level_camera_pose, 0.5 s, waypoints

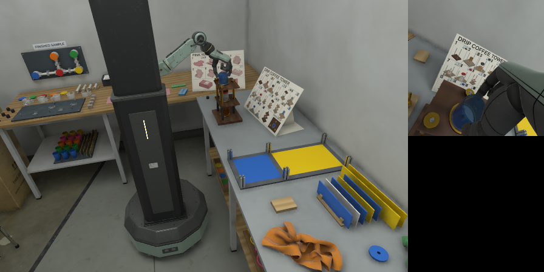R 75 587 1579, 3 100 4, 100 -3 1, 33, tips 19 19 148, 19 90 150, 8 54 76, -14 52 67. Base. Camera 885, -4 54 84, 100 7 0
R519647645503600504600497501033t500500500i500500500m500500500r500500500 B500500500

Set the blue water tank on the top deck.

R519647644502600503600498501018t502514498i502486498r500499500 B501500500
